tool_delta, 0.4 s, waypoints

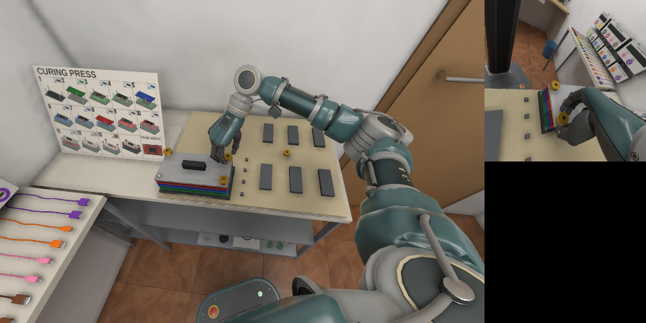R -44 459 363, 0 100 0, -71 0 -71, 29, tips 15 25 124, 24 69 125, 7 69 125, -9 40 64, -21 38 58. Base. Head -17 53. Camera 569, 0 80 59, 100 0 0

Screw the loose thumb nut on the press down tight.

R498502501501501391478t500506499i500497499m500497499r500500502l499500502 B500500500 E500500
